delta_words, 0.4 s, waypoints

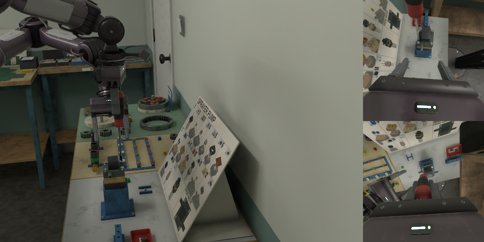R -185 344 1107, 0 100 -1, 0 -1 -100, 29. L -221 458 1183, 10 82 -57, -98 0 -18, 78. Base. Camera 646, -1 33 94, 100 3 0

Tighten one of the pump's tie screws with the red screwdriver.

R up 1 away 1 ccw 54 close 29 L away 1 B500500500
